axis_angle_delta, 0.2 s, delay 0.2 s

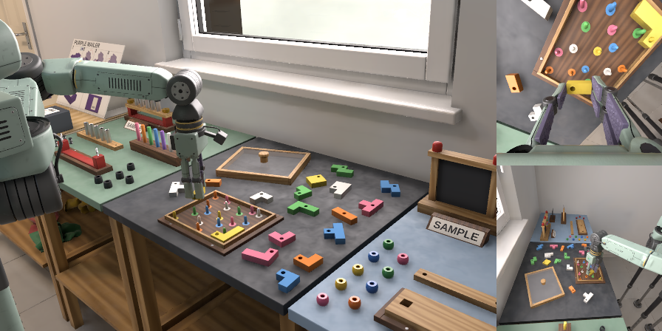R 624 35 72, 0 0 -100, -85 -53 0, 42. Base. Camera -33 -834 590, 63 66 -40, 70 -71 -8

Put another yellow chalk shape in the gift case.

position: -4.5 0.6 -0.1; rotation: 0.00 0.01 1.00 40.1; gripper: 3.6
base: 0.0 0.0 0.0
